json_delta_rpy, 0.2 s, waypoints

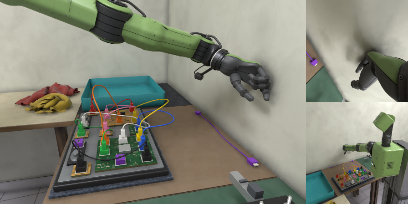R 138 -857 199, -84 -23 -50, 27 -96 -1, 16, tips 15 25 124, 15 68 126, 6 43 74, -10 40 66. Base. Camera -405 -667 359, 94 15 -32, 15 -99 -1

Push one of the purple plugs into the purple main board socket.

{"arm": {"position": {"x": 0.5, "y": 0.0, "z": -22.4}, "rotation": {"roll": 0.2, "pitch": 0.3, "yaw": -0.5}, "grip": 0.17, "thumb": {"thumb_x": 0.4, "thumb_y": -0.6, "thumb_z": -0.1}, "index": {"index_x": 0.1, "index_y": 0.2, "index_z": -0.5}, "middle": {"middle_x": -0.3, "middle_y": 0.3, "middle_z": 0.8}, "ring": {"ring_x": 0.0, "ring_y": 0.0, "ring_z": 0.1}}}
